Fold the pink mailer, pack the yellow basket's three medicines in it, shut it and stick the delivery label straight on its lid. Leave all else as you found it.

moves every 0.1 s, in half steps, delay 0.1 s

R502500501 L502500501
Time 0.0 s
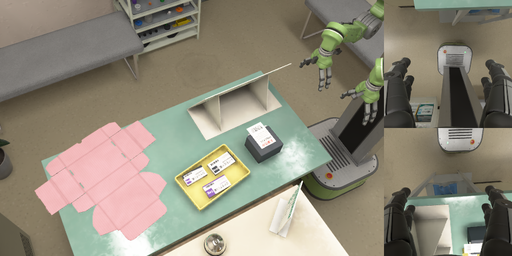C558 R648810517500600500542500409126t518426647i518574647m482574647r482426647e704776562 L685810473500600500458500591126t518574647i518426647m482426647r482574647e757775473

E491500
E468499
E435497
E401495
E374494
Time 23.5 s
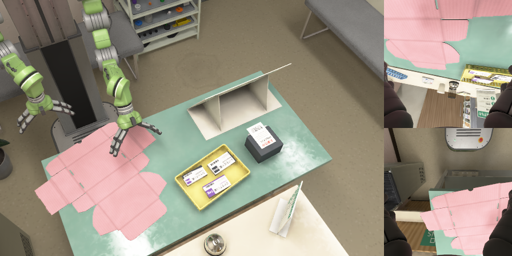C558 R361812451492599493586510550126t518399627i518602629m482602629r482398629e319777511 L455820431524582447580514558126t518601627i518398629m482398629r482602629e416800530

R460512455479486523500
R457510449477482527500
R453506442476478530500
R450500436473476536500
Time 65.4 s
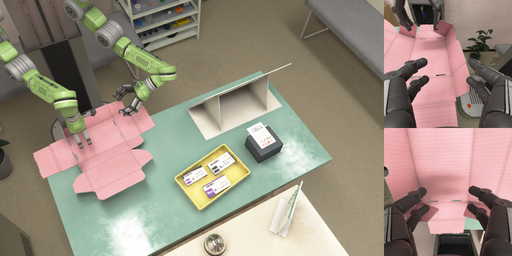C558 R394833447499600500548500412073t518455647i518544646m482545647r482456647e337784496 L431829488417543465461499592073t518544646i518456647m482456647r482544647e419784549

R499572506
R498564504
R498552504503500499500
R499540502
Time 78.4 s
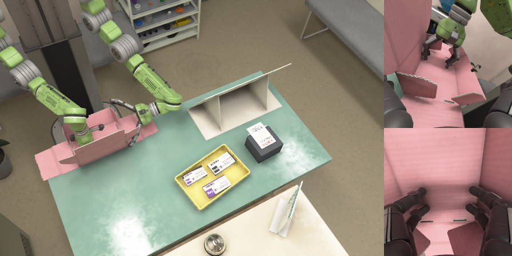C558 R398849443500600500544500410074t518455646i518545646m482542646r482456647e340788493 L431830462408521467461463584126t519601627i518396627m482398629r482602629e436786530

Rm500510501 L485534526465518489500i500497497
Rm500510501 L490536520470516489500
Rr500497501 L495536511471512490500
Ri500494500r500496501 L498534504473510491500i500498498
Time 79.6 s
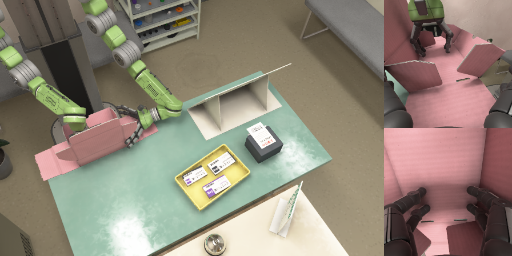C558 R398849443500600500544500410070t518455646i518541647m482544647r482457647e340788493 L431844467407521470471511595126t519601627i518395626m482398629r482602629e438794529

Ri500501501 Li500503502
Rr500492501 L494504499501500498500
Ri500502501 L487506498496498494500i500504503
Ri500503500 L481508497496496491500i500504502
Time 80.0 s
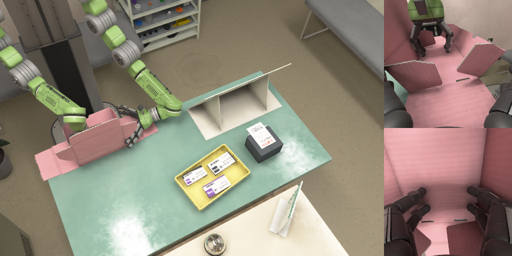C558 R398849443500600500544500410070t518455646i518541647m482544647r482457647e340788493 L431844466408522468470513595126t519601627i518396627m482398629r482602629e437795531

Rr500491500 L478506495497492492500
Ri500504500m500512499 L477504493498488495500
Ri500505500r500490500 L475504492499486497500i500503502
Ri500505501m500512499 L477504493501488498500
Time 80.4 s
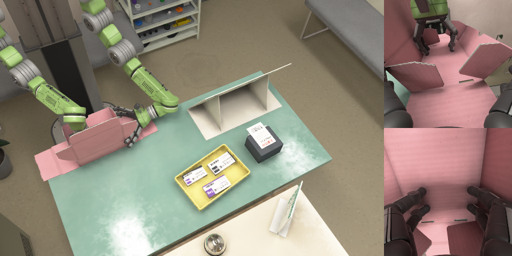C558 R398849443500600499545500411071t518455646i518542646m482545647r482457646e340788493 L428845465412524458460515591126t519601627i518398629m482398629r482602629e430799537

Ri500506501r500489501 L480504494501494498500
hold
Ri500507501m500512500r500488501
hold
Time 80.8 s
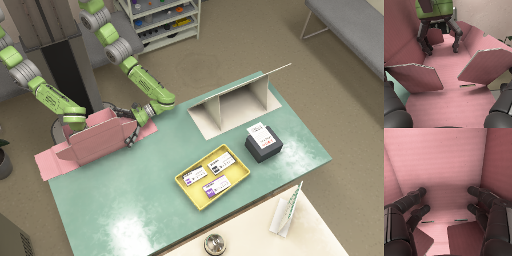C558 R398849443500600499545500411071t518455646i518542646m482545646r482457646e340788493 L427845465414523454456514589126t519601627i518397628m482398629r482602629e427800539

Ri500508501r500487501 Lt500496504i500501501m500504503r500495503
L491500495504504500500t500490508m500511506r500489506
Ri500509501 L495498493508502502500t499500500i500501501m500513508r500487509
Rr500487501 L497496492509502505500m500512507r500487508
Ri500510501 L498494490511500505500t500496503i500505504m500501501r500498502
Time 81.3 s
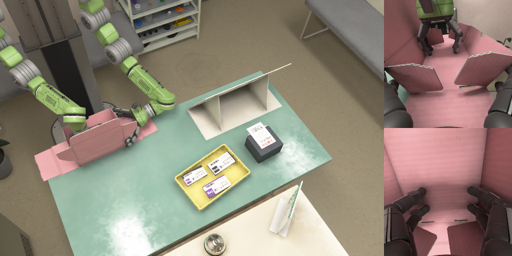C558 R398849443499600500545500411071t518455646i518542646m482545646r482456647e340788493 L427844464414523454455511589126t518598630i518396627m482408635r482591636e427800539

Ri500511501 L500496491511500505500t500490507i500509507m500504503r500496502
L500496491510498507500m500504502
Ri500512501m500509500r500488500 L499496493510498507500i500510507m500506503r500492503
Ri500513501 L499496493509498505500i500509507m500506503r500491504
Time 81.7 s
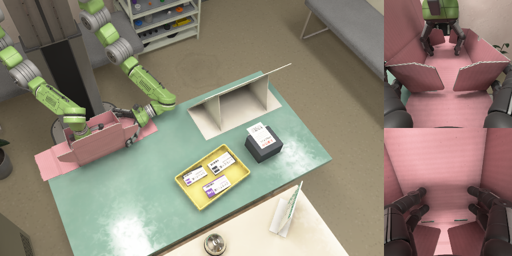C558 R398849443499600500545500411071t518455646i518542646m482547646r482455647e340788493 L428843463414521454453504588126t518591635i518399630m482411637r482587638e428799538

Rm500508500 Lt500495503i500509506r500494503
Ri500514501m500507500 L498502495504500502500t500495503i500509506m500506503r500493503
Rr500490500 Lt500495503i500510507m500507504r500492504
Ri500515501m500506500 Lt500496502i500510506m500508503r500491504
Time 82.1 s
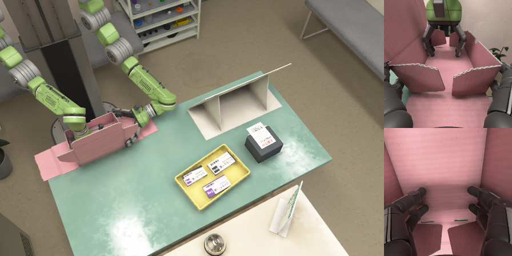C558 R398849443500600500545500411071t518455646i518542646m482548646r482454647e340788493 L428842463414521453453501588126t518586638i518404633m482414639r482585639e429799538

Rr500491500 Lt500496502i500511507m500509504r500490505
Ri500516501m500505501 Li500511507m500510504r500488505
Rm500504500 Lt500496502i500511507m500510505r500487506
Ri500516500 Lt500495502i500512507m500512505r500485506
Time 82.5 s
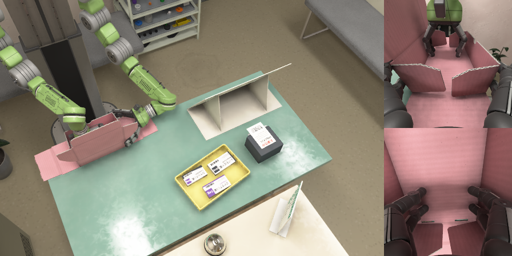C558 R398849444500600500545500411072t518455646i518543647m482548647r482453647e340788493 L428842463414521453452501588126t518583639i518407635m482416639r482584639e429799538

Ri500516500m500502500r500493500 Lt500495502m500513505r500484506
Ri500516500 Lt500494502i500512507m500515506r500483506
Rm500501500r500494500 Lt500494503i500513507m500517506r500481507
Rm500501500 Lt500493503i500514508m500518507r500480507
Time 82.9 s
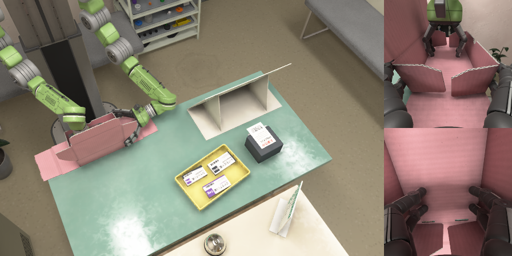C558 R398849444500600499545499411074t518455646i518545647m482548647r482453646e340788494 L428842463414521453452501588126t518581640i518409636m482417640r482583640e429799538

Rm500499500r500495501 Lt500492503m500520507r500479507
Li500514508m500521508r500477508
Rr500495501 Lt500491504i500514508m500523508r500475508
Rm500499500r500495501 Lt500490504i500515508m500525508r500474508
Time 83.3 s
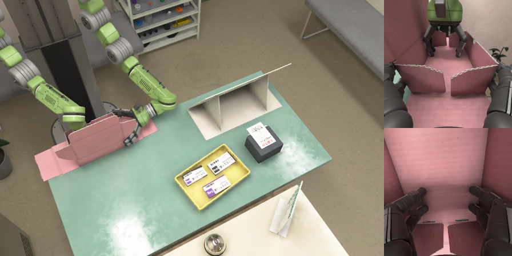C558 R398849444500600499545499411074t518455646i518545647m482547647r482454646e339788494 L428842463414521453452501588126t518580640i518411638m482418640r482582640e429799538

Rr500495501 L494502495t500489504i500516508m500526508r500473508
Ri500514499m500498500r500496501 L493502496t500488504i500517508m500528508r500471508
L493500496t500488504i500518508m500530508r500470508
L492500498t500487504i500520509m500533509r500469508
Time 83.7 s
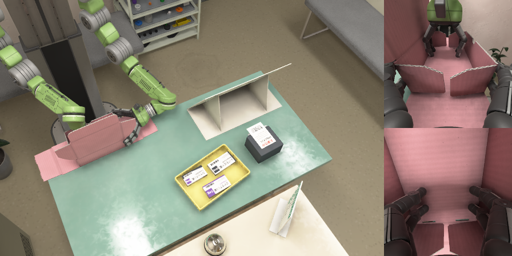C558 R398849444500600499545499411074t518455646i518546647m482546647r482454646e339788494 L428842464414521453452501588126t518579641i518411638m482417640r482580641e428799538

Li500521509m500535509r500468508
Rr500496501 Lt501487505i500523510m500538510r500467508
Ri500513498 L494500495t501486505i500524511m500540510r500466508
Ri500512498 Lt501485505i500524511m500539510r500464508
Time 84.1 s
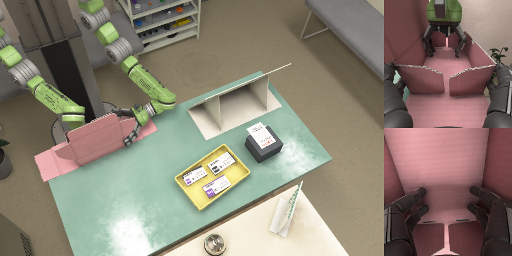C558 R397849444501600499546499411076t518455646i518547648m482545647r482455646e339789494 L428842464414521453452501588126t518577642i518412638m482417640r482579642e428799539

Lt500485504i500525510m500540509
Ri500510498 Lt500489503i500519508m500535509r500470507
Lt500494502i500512506m500529509r500477506
R496518498i500509498m500499499 Lt500497501i500508505m500525509r500481506
R496502498 Lt500498500i500505503m500523508r500485505
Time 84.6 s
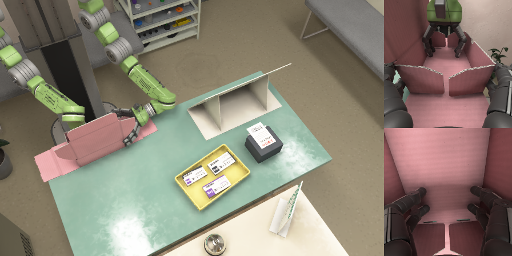C558 R397849444500600499546499411076t518455646i518548647m482545647r482456646e339788494 L428842464414521453452501588126t518577642i518411637m482416639r482579642e428799539

R496484500i500507498 Lt501500500i500504503m500521508r500487505
R495464502504500502500r500494501 Lm500525509r500486505
R492436507500498500500i500501499r500501500 Lt500496502i500506504m500531510r500482506
R487418516498496499500i500499499r500504499 Lt500488504i500515507m500539510r500471507
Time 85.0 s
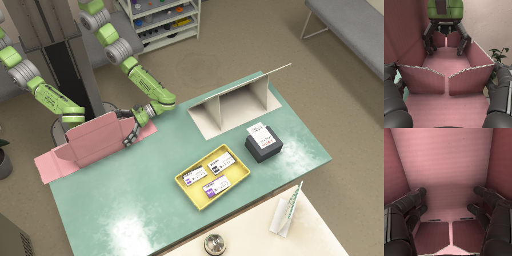C558 R397845444499600501546502411082t518455646i518553646m482544646r482450648e339786494 L428842462414521453452500588126t519578642i518413639m482417640r482579642e427799539

R487418516498494499500i500498500 Lm500539509r500470507
R488434514498494499500i500496500 L496502503502500501500t500479505i500524508m500552507r500455506
R492460507i500494501 Lt500476506i500528509m500557507r500449506
R496484503i500494501 Lt500475506m500558506r500448506
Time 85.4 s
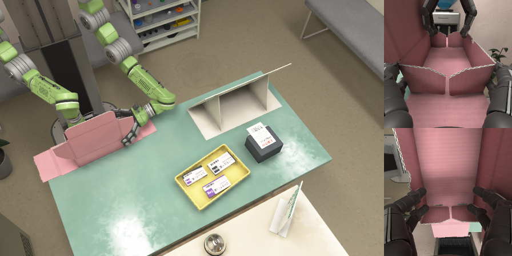C558 R395830447500600499549499413079t518455646i518550645m482544646r482455647e336781496 L427842463414521453452500588126t519577642i518418641m482420641r482579642e427799539

Lt500481505i500518507m500548508r500457507
Lt500487503i500508503m500539508r500467507
Lt500494502i500499500m500528508r500478506
Lt499500500i500495498m500519507r500487505
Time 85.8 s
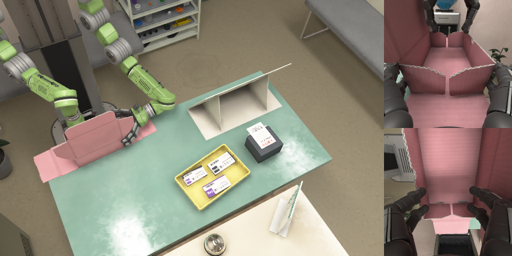C558 R394829447500600500549500413074t518455646i518545646m482544646r482455647e337780496 L427842463414521453452501588126t519577642i518417640m482419641r482579642e427799539

R497498501 Lt499504498i500491495m500509504r500494502
Lt499500500i500496498m500518506r500487504
R496500503 Lt500492503i500519508m500528508r500476507
R496500503 Lt500480506i500537513m500544508r500459508
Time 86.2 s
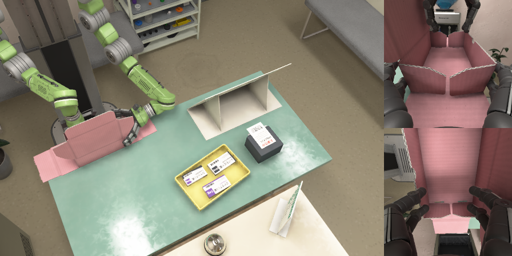C558 R394829447500600500549500413074t518455646i518545646m482544646r482455647e337780496 L427842463414521453452501588126t518579641i518414639m482419641r482580641e427799539

Lt500474507i500545512m500553507r500449507
Lt500474506i500539509m500555506r500447506
R488498496499496497500t500496500i500504500m500505500r500496500 Lr500446506
R463494484500486496500t500490500i500510500m500511500r500490500 Lt500474506
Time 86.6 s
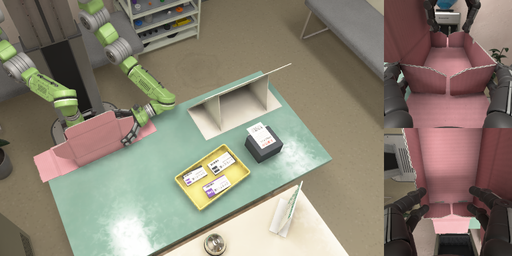C558 R394829447500600500550499413075t518454646i518545646m482545646r482454647e336781497 L428842463414521453452501588126t518578642i518421642m482421641r482580641e427799539

R439490474499478493500t500485500i500515500m500516500r500485500
R424488468500472491500t500482500i500518500m500518500r500483500 Lt500479505i500529508m500545507r500455507
R417486464498470490500t500483500i500518500m500518500r500482500e467516508 Lt500481505i500526508m500543508r500458508e501498498
R416486462498470490500t500483498i500518498m500518498r500482498e471514503 Lt501484505i500521508m500538508r500463508
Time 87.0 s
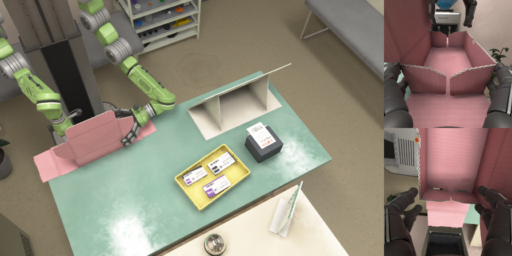C558 R380826440507600500565495424116t518434647i518565647m482566647r482435647e329783499 L427842463414521453452501588126t518578642i518420642m482421641r482580641e427799539

R417488460498468490500t500484495i500518494m500517494r500482494e476510499 Lt501490504i500513506m500529508r500471508
R418492458498466490500t500484492i500517491m500520490r500483491e481508493 Lt500498501i500501501m500517506r500484506e501500498
R419496456498464490500t500484489i500518488m500526483r500482488e485508486 Lt500503499i500495498m500510504r500492503e501496498
R420502455499460488500t500486490i500514491m500525483r500486491e487508478 Lt500503498i500495497m500507503e504494497
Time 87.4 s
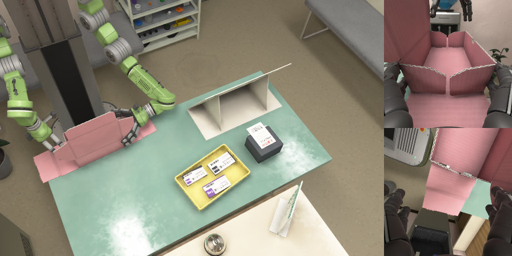C558 R363825431515599502581489442126t518413639i518586639m482586639r482414639e324785498 L427842463414521453452500588126t518580641i518416641m482419641r482580641e427799539

R421508453500458487500m500519486r500491494 Lt500496501i500506503m500518506r500483506
R422514455498458486500t500496497m500504497 Lt500485505i500524509m500528508r500470508
R423520458497458487500m500499501 Lt500473507i500543511m500547508r500451507
R426526469498462490500m500497501 Lt500473506i500541509m500549507r500449506
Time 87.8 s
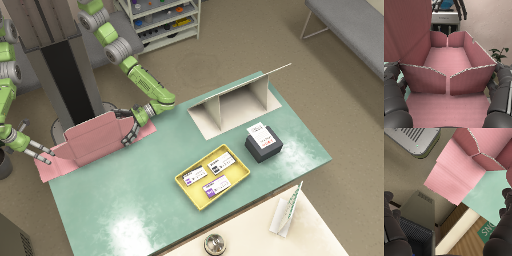C558 R347827422524597507593479469126t518404632i518595633m482598632r482405633e321786491 L427842463414521453452500588126t518578641i518420642m482420641r482580641e427798539

R430530480499466493500m500498501 Lt500474506i500540509m500550507r500448506
R436536494498474495500 Lt500474506
R445538503497478496500
R447542511499482497500 Lt500475506i500536509m500548507r500451507
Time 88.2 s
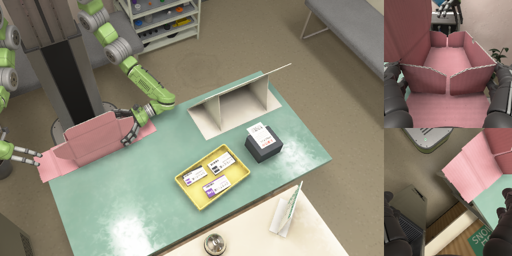C558 R333835419527596512596474489126t518405632i518595633m482595633r482405633e317789488 L427842463414521453452500588126t518578642i518421642m482421641r482580641e427798539

R451542513498484499500 Lt500478505i500532508m500543507r500455507
R452542516498484499500 Lt500481505i500527508m500538508r500460508
R452544516498484499500 Lt500487504i500517506m500529507r500469507
R449544517499484497500 Lt500495502i500505503m500517506r500481506
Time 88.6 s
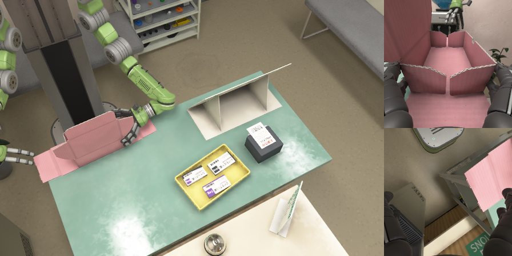C558 R323844422527595515596472501126t518405632i518595633m482595633r482405633e315794489 L427842463414521453452500588126t518579641i518420642m482420641r482580641e427798539

R452542516501484498500 Lt500501500i500496499m500507503r500491504
R457536514500486500500 Lt500505498i500491496m500502501r500497501
R469526509498490499500
R484514505 Lt500496502i500508504m500512505r500487505
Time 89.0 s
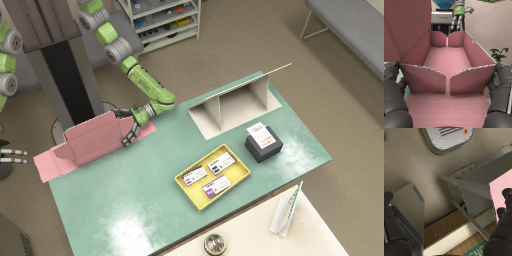C558 R314852425527595518595471511126t518405632i518595633m482595633r482405633e313797489 L427842463414521453452500588126t518583640i518412638m482417640r482582640e427798539

Lt500484505i500526510m500529508r500470508
Lt500471508i500546513m500549509r500450508
R501498503 Lt500473506m500550507r500449506
Lt500473506i500538509m500550507r500448506
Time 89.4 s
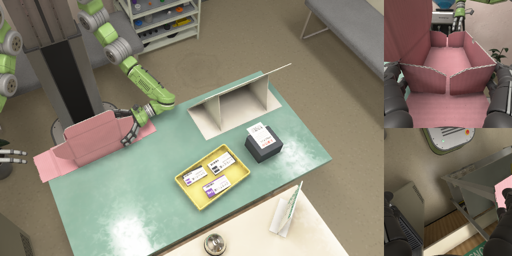C558 R314852425527595517595471511126t518405632i518595633m482595633r482405633e313797489 L427842463414521453452500588126t518578642i518420642m482420641r482579641e427798539

R499500502501500503500
R497520505500498509500 Lr500448506
R495542509496496516500 Li500536509
R507544517495496518500 Lt500476506i500532509m500545508r500453507
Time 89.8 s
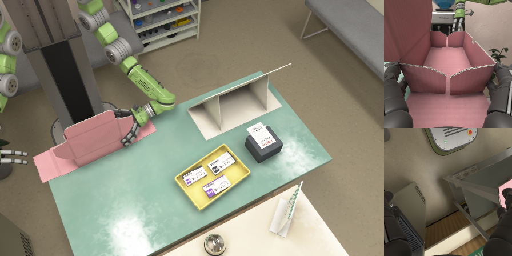C558 R313857426521596517596476513126t518405632i518595633m482595633r482405633e314799491 L427842463414521453452500588126t518578642i518420642m482420641r482579641e427798539

R522532523497498514500 Lt500479506i500527508m500541508r500457508
R532516525 Lt500483505i500521507m500535508r500463508
R536502523499500502500 Lt500489503i500511504m500526507r500472507
R526498515 Lt500496501i500500501m500514505r500484505
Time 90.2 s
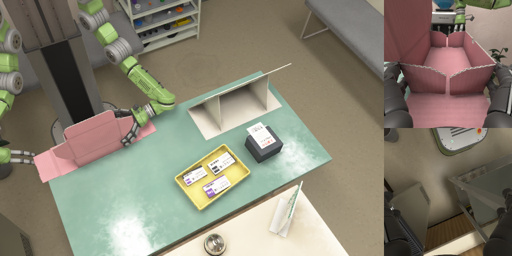C558 R318861430514598516598483514126t518405632i518595633m482594634r482405633e316802497 L427842463414521453452500588126t518579642i518419642m482420641r482579641e427798539

Lt500502499i500493496m500506502r500492503
Rm500505497 Lt500505498i500489494m500502501r500498501
Rm500506496 Lt501500500i500499499m500511505r500490504
Rm500507495 Lt500488504i500521509m500524508r500475507
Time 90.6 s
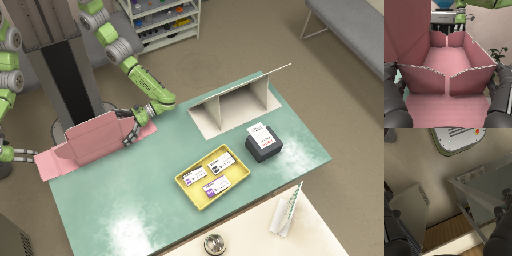C558 R320861430515598516598483513126t518405632i518595633m482592636r482405633e316802497 L428842463414521454452500588126t518582640i518410637m482417639r482581640e428798539

R504490505499498502500t500506504i500496502m500494504r500504502 Lt500474508i500543514m500546510r500454509
R511470505t500511509i500490507m500491506r500510507 Lt500472507i500543511m500551508r500449507
R516454508500498504500t500513509i500488508m500490506r500512508 Lt500477506i500532509m500545508r500454507
R519448507503498504500t500512508i500488508m500490506r500511508 Lt500481505i500525508m500539508r500460508
